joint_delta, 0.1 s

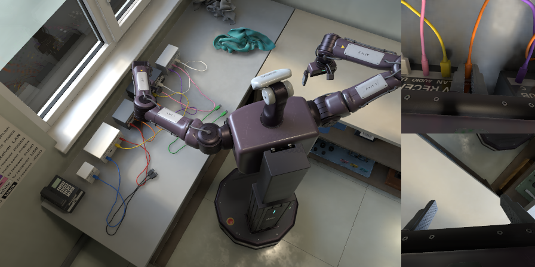R joints 4 121 3 135 -72 26 139, 329 -335 233, 0 0 -100, 0 100 0, 110. L joints 90 51 -113 57 -69 11 146, 559 469 47, 3 2 -100, -74 67 0, 11. Torso joints 706. Base. Camera -437 278 1561, 43 -2 -90, -22 -97 -8

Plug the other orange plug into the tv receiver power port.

R501500499500500500500500 L500501500502499500501515 B500500500
